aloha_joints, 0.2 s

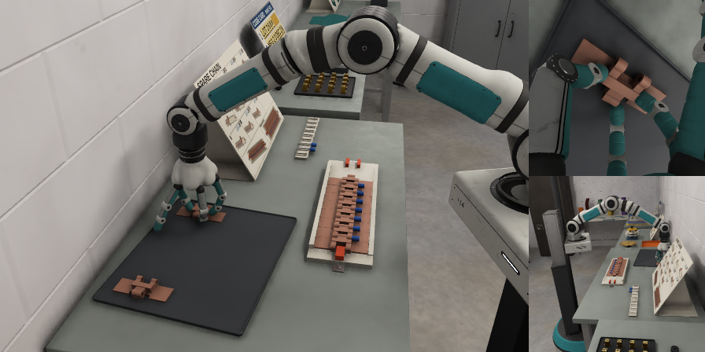R joints 24 57 65 -4 57 -161, 679 -293 23, -2 -6 -100, -76 65 -2, 41, tips 0 -28 146, 103 -34 137, 17 24 146, -16 22 146, -103 -33 137. Torso joints 712. Base. Camera 632 745 703, -9 -86 -50, -99 11 -2
[0.419, 1.000, 1.132, -0.076, 1.003, -2.810, 0.26, 0.000, -0.028, 0.146, 0.103, -0.034, 0.137, 0.017, 0.024, 0.146, -0.016, 0.022, 0.146, -0.103, -0.033, 0.137, 0.712, 0.000, 0.000, 0.000]

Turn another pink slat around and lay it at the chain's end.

[0.419, 0.986, 1.136, -0.076, 1.012, -2.810, 0.16, 0.000, -0.026, 0.145, 0.102, -0.034, 0.137, 0.015, 0.021, 0.146, -0.015, 0.021, 0.146, -0.102, -0.033, 0.138, 0.712, 0.000, 0.000, 0.000]
